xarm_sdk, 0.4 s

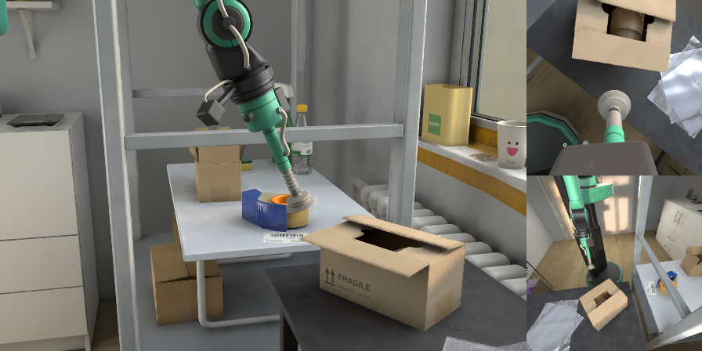R 386 -353 936, 26 -28 -92, -4 -96 28, 40. Camera -279 -723 1177, 81 53 -25, 55 -84 -1
arm.set_servo_cartesian([385.5, -353.2, 935.7, 163.2, -15.3, 2.3])
arm.set_gripper_position(850)

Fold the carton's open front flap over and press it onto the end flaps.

arm.set_servo_cartesian([394.6, -390.3, 887.0, 158.9, -17.3, 3.1])
